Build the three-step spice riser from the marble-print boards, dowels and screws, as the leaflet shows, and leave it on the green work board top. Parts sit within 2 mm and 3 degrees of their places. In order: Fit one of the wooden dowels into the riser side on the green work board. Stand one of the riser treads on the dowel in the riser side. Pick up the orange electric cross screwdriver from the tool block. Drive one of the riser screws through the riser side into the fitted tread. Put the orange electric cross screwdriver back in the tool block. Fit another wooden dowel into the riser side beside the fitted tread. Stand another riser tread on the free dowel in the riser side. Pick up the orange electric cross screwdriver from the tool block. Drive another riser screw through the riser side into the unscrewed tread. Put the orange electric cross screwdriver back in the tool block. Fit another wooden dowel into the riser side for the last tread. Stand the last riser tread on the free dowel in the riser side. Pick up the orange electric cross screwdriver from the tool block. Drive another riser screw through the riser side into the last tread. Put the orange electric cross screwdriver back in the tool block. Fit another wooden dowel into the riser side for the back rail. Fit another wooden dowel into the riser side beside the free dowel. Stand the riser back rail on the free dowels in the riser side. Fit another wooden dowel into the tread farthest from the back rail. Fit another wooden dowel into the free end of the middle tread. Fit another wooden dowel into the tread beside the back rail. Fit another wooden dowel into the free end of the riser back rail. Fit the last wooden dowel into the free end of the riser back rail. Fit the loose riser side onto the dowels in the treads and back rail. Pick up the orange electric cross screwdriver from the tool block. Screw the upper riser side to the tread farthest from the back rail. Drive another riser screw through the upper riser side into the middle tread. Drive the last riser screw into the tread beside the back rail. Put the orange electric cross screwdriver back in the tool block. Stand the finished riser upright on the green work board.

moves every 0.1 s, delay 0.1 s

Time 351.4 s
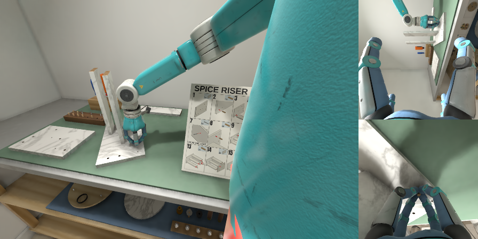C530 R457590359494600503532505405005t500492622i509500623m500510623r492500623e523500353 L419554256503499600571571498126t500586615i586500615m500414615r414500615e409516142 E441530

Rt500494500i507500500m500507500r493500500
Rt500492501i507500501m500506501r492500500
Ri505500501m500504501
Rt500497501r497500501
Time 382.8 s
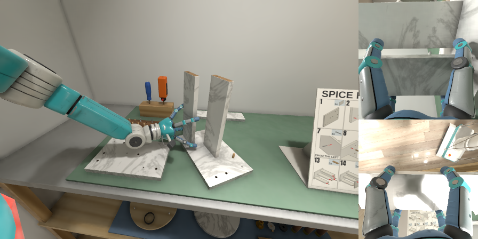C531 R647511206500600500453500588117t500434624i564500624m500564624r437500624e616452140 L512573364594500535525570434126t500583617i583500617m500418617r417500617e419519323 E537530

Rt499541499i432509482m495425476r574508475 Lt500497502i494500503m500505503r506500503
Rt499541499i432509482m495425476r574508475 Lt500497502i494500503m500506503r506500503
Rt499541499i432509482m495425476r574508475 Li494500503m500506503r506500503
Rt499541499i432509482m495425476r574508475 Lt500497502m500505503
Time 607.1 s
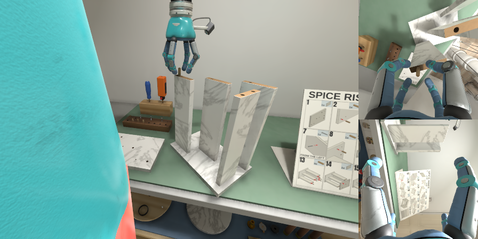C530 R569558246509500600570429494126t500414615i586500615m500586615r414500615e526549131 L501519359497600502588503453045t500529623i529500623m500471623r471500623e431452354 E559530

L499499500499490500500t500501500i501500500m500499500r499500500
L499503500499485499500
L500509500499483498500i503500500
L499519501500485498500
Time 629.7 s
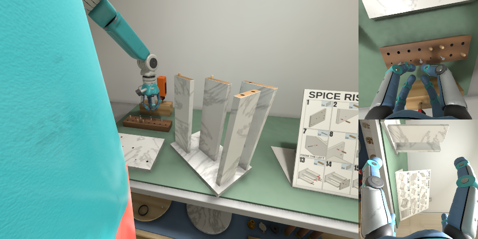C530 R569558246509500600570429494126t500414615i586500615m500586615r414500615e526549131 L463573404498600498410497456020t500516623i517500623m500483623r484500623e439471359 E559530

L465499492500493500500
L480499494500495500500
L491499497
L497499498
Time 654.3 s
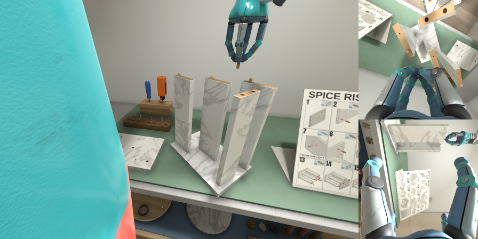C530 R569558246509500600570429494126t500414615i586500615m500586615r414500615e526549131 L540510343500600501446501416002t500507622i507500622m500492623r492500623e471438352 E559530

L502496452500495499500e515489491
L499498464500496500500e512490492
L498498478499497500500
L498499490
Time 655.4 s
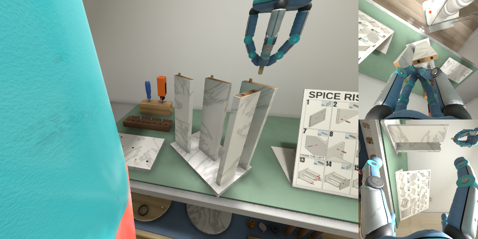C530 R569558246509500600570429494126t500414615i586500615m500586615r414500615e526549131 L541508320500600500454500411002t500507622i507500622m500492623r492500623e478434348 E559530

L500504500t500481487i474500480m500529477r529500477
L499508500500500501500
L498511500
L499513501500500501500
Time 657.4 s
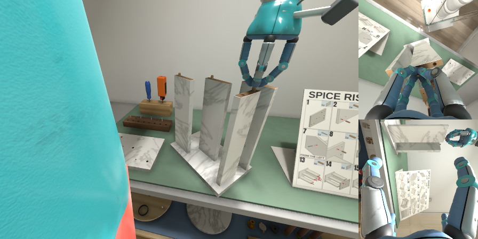C530 R569558246509500600570429494126t500414615i586500615m500586615r414500615e526549131 L541519321498600500454499411003t500508622i508500623m500491623r491500623e481438350 E559530

Lt500504500i504500500m500496500r496500500
Lt500513500i514500500m500488500r487500499
Lt500519500i519500500m500482500r481500499
Lr484500500
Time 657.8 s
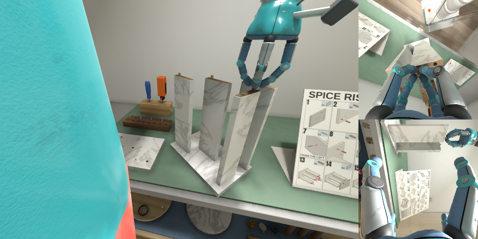C530 R569558246509500600570429494126t500414615i586500615m500586615r414500615e526549131 L541519321498600500454499411014t500514623i513500622m500486623r487500623e481438350 E559530

L499498500i510500501
hold
hold
Li501500500
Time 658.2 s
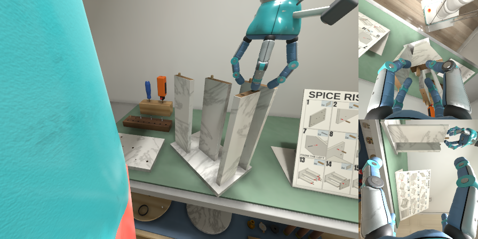C530 R569558246509500600570429494126t500414615i586500615m500586615r414500615e526549131 L540519321498600500454499411045t500529623i529500623m500471623r471500623e481438350 E559530

Lt500500501
L500499499500499500500t500497501i495500500m500504500r504500500
L500499500500496500500t500496500
L499499500500491499500t500501500i501500500m500499500r499500500
L499502500500486499500t500502500
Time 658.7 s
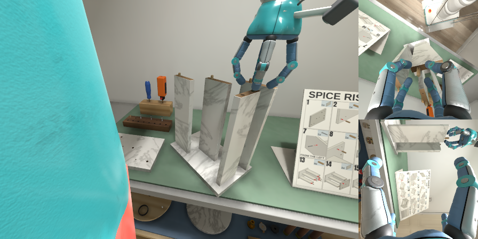C530 R569558246509500600570429494126t500414615i586500615m500586615r414500615e526549131 L541519321498600500458499409040t500527623i526500623m500474623r474500623e481438350 E559530

L499509500500483499500r497500500e502500499
L500521500500486499500e506505500
L500530500500490499500e509512502
L499533500e511515503
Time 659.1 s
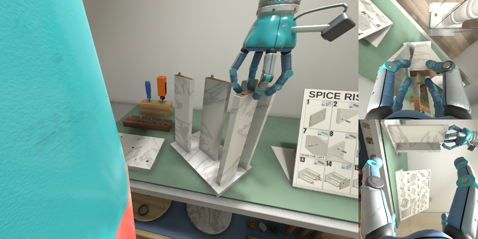C530 R569557246509500600571429494126t500414615i586500615m500586615r414500615e526549131 L541525321499600500478500402045t500529623i529500623m500471623r471500623e482439350 E559530

L499529500e510514502
L500522500e508511501
L500516500
L500511500
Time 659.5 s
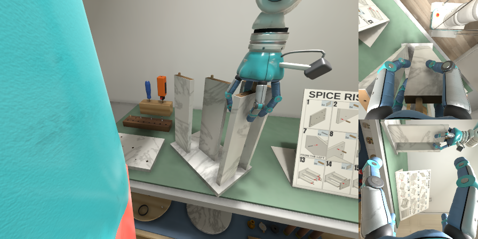C530 R569557246509500600571429494126t500414615i586500615m500586615r414500615e526549131 L541537321500600500480500402046t500529623i529500623m500470623r471500623e486445350 E559530

L498512500
L498515500
L498518500
L498519501
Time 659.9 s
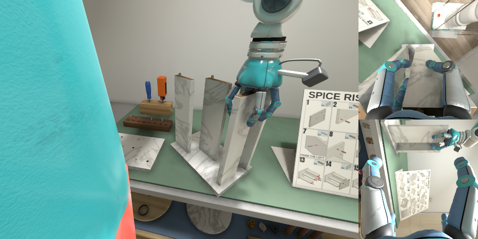C530 R569557246509500600570429494126t500414615i586500615m500586615r414500615e527549131 L541540321501600500480500402046t500529623i529500623m500470623r471500623e488447351 E559530

L497520501
L497520501
L497520501
hold
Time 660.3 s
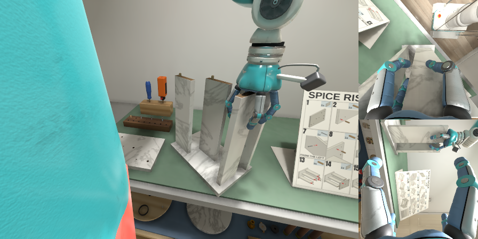C530 R569558246509500600570429494126t500414615i586500615m500586615r414500615e527549132 L542541321502600500480500402046t500529623i529500623m500470623r471500623e489448351 E559530

hold
L496509502
L496500502
L497493501
L498485500
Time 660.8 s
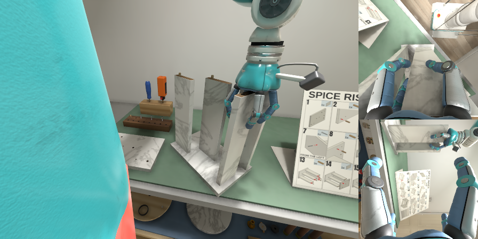C530 R569557246509500600571429494126t500414615i586500615m500586615r414500615e526549131 L541541321500600499481499402046t500529623i529500623m500470623r471500623e488448351 E559530

L498471499e491483498
L497460500500500501500e488478497
L496454502
L493455504500501501500t500496500i496500500m500504500r504500500
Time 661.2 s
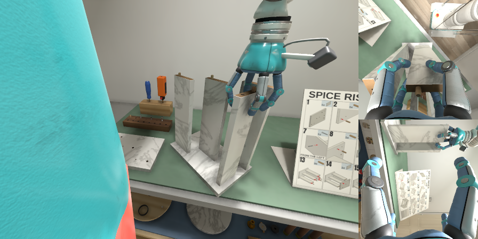C530 R569558246509500600570429494126t500414615i586500615m500586615r414500615e526549131 L540530321499600500481500402046t500529623i529500623m500470623r471500623e484442350 E559530

L485456510500504501500t500488500i488500500m500512500r512500500
L478458517500506501500t500488500i488500500
L470466524500508501500t500495498i493500498m500506498r507500498
L463474529500509501500t500482491i474500486m500525487r525500487
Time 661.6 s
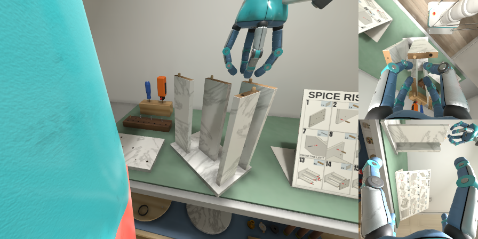C530 R569558246509500600570429494126t500414615i586500615m500586615r414500615e526549131 L534512326498600500476499403029t500520623i522500624m500478623r478500623e471435351 E559530

L460484533500509500500t500495498i493500497m500506497r506500497
L459493534501509500500t500484492i479500488m500521488r521500488e450508501
L457498535501508501500t500507505i510500506m500492506r491500506
L456498536500508501500t500498499i495500498m500505498r505500498
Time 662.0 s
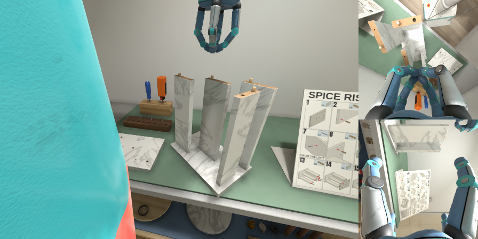C530 R569558246509500600570429494126t500414615i586500615m500586615r414500615e526549131 L518505340499600500463500407005t500509619i507500617m500491617r492500617e449437353 E559530

L454499539500509501500t500508505i510500506m500491506r490500506
L453500539500509500500
L454500538500509500500t500506503
L454499538501509501500
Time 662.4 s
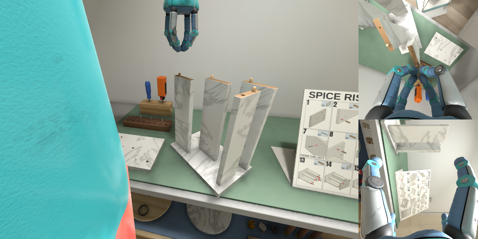C530 R569558246509500600570429494126t500414615i586500615m500586615r414500615e526549131 L499505356498600500451499413014t500514623i512500621m500487622r487500621e428445350 E559530

L454499538501509501500m500499500
L455499537500508501500
L457499536500508501500e479513489
L458499535501508500500
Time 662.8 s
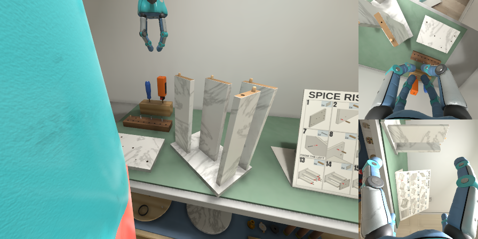C530 R569558246509500600570429494126t500414615i586500615m500586615r414500615e526549131 L479504373498600500440499420020t500517623i516500623m500484623r484500623e414450344 E559530

L458499535501509500500
L454499537500509501500
L455500537500509501500
L458504535500508501500
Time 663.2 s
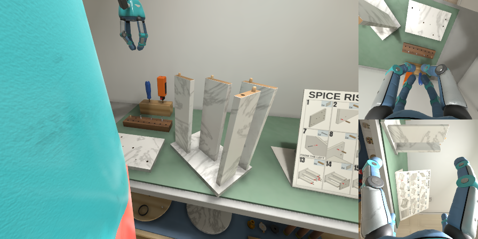C530 R569558246509500600570429494126t500414615i586500615m500586615r414500615e526549131 L460504389498600501431499428020t500517623i516500623m500484623r484500623e408454340 E559530

L465512530501507500500
L473522522501506500500e501503502
L481536515501505501500e503502503
L488547511501504501500
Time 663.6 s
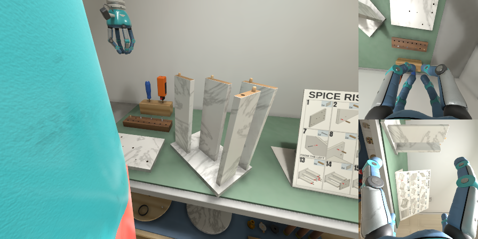C530 R569558246509500600570429494126t500414615i586500615m500586615r414500615e526549131 L445510402499600501424499435020t500517623i516500623m500484623r484500623e407454340 E559530

L490554509500503500500
L491554508500503500500e522492514
L491556508500503500500e528494519
L491559507500503500500e532505523
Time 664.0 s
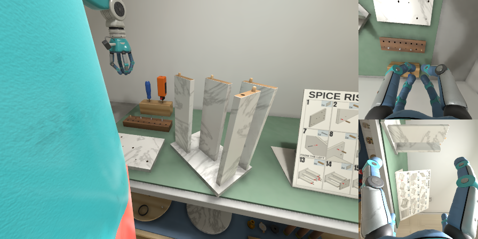C530 R569558246509500600570429494126t500414615i586500615m500586615r414500615e526549131 L440532406498600501420499440020t500517623i516500623m500484623r484500623e413452344 E559530

L492556508501503500500e528517521
L491556507501503500500
L490553506500503500500
L492544505500502500500
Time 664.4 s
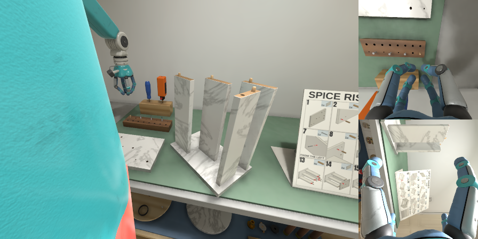C530 R569558246509500600570429494126t500414615i586500615m500586615r414500615e526549131 L437557410498600501418499443020t500517623i516500623m500484623r484500623e426459353 E559530

L495531503500502500500
L496520502e503520502
L497509501e498511499
hold
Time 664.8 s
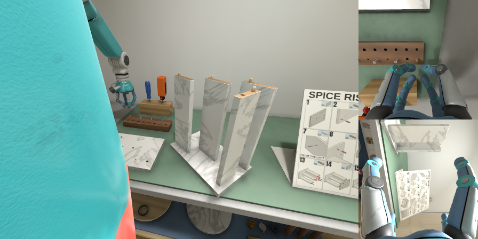C530 R569558246509500600571429494126t500414615i586500615m500586615r414500615e526549131 L434573411498600501416499446020t500517623i516500623m500484623r484500623e432471357 E559530

hold
hold
hold
hold
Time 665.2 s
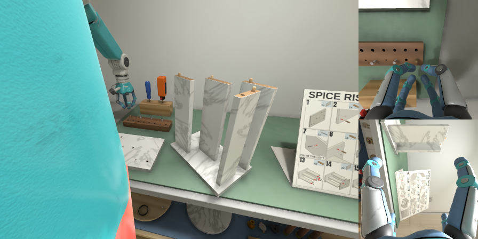C530 R569558246509500600570429494126t500414615i586500615m500586615r414500615e526549131 L434573412498600501416499446020t500517623i516500623m500484623r484500623e431472357 E559530

L500502499
L501505500
L502510500500500499500
L502514499
L502516500500500499500e500519500
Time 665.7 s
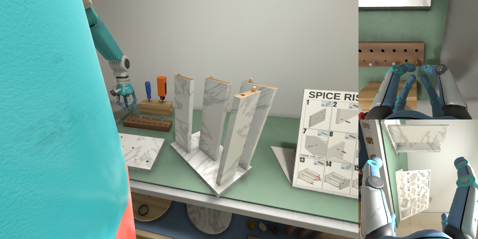C530 R569558246509500600570429494126t500414615i586500615m500586615r414500615e526549131 L434576411499600501416500446020t500517623i516500623m500484623r484500623e432474357 E559530

L502518499499500499500e499523499
L501517499e501521499
L501515500e503518499
L500511500e501515499
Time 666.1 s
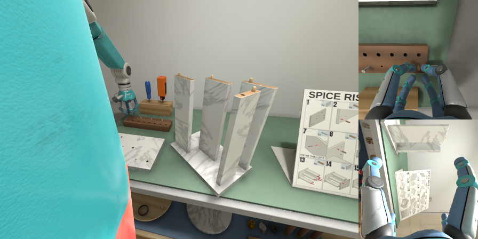C530 R569558246509500600570429494126t500414615i586500615m500586615r414500615e526549131 L435584411500600500416500445020t500517623i516500623m500484623r484500623e433482357 E559530

L499507500e499510498
L499504500e499508499
L500502499
hold
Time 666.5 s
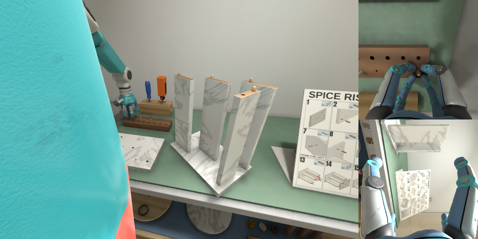C530 R569558246509500600570429494126t500414615i586500615m500586615r414500615e526549131 L435588411500600500416500445020t500517623i516500623m500484623r484500623e433487356 E559530

hold
L500500500i501500500
hold
hold
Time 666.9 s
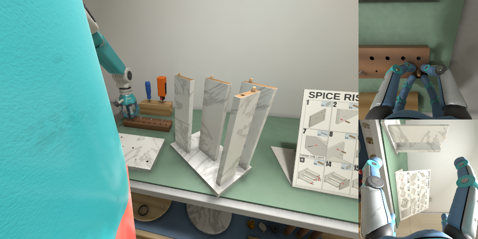C530 R569558246509500600570429494126t500414615i586500615m500586615r414500615e526549131 L435588411500600500416500445020t500516623i516500623m500484623r484500623e432487356 E559530

hold
L500499500t500499500r501500500
Lt500495500i496500500m500505500r505500500
hold
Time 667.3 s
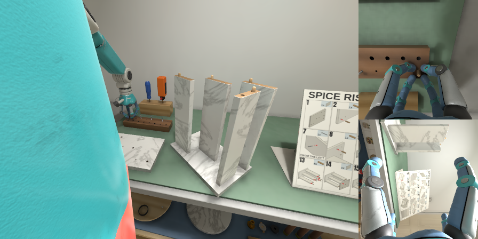C530 R569558246509500600570429494126t500414615i586500615m500586615r414500615e526549131 L435588411500600500416500445019t500516623i516500623m500484623r484500623e433487356 E559530

Lt500495500r505500500
Lt500495500i495500500m500505500r505500500
Lt500495500m500505500r505500500
Lt500495500i495500500m500505500r505500500
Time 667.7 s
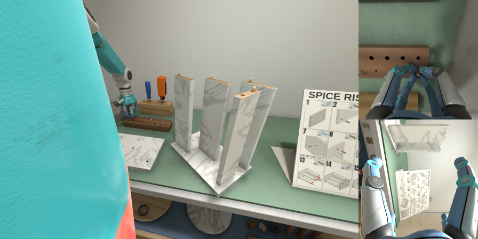C530 R569558246509500600570429494126t500414615i586500615m500586615r414500615e526549131 L435588411500600500416500445009t500510623i512500623m500488623r489500623e433487356 E559530

Lt500500499i495500500m500501500r506500500
Lt500498499i498500499m500503499r503500499
Lt500494497i493500496m500508496r507500496
Lt500491495i488500492m500513492r511500492
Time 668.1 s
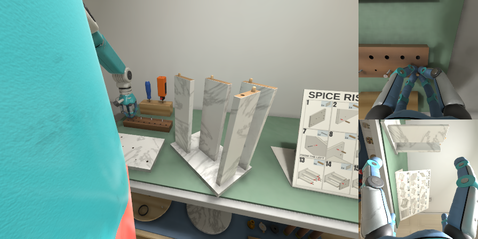C530 R569558246509500600570429494126t500414615i586500615m500586615r414500615e526549131 L435588412500600501416500445006t500509623i510500624m500490624r492500625e432487356 E559530

L500497500t500491495m500513492r512500492
L500494500
L500488500m500512493r511500494
L500483500
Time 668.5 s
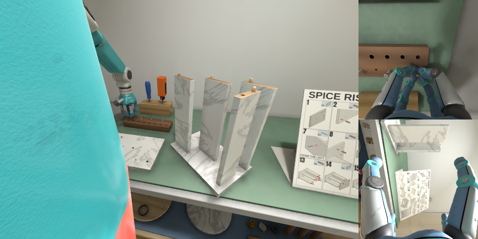C530 R569558246509500600570429494126t500414615i586500615m500586615r414500615e526549131 L435587411500600500416500445003t500507623i509500623m500491623r493500623e432486356 E559530

L499478500
L499474499
L499479500
L500490500
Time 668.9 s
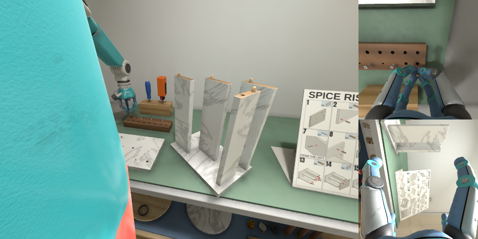C530 R569558246509500600570429494126t500414615i586500615m500586615r414500615e526549131 L435578411500600500416500445003t500507623i509500623m500491623r493500623e429478356 E559530

hold
hold
hold
L501499499500501500500
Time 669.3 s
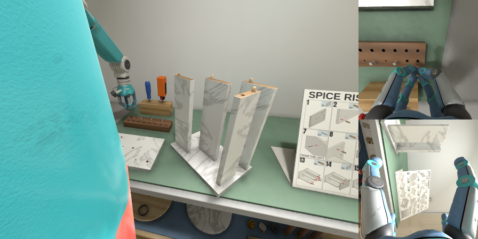C530 R569558246509500600570429494126t500414615i586500615m500586615r414500615e526549131 L435576411500600500416500446003t500507623i509500623m500491623r493500623e429476356 E559530

L507499501500503500500t500488493i482500489m501519488r517500489
L516498503500507500500t500483489i476500483m501525482r523500483
L530499503500514500500
L543499502500519500500i476500482m501525482r523500483
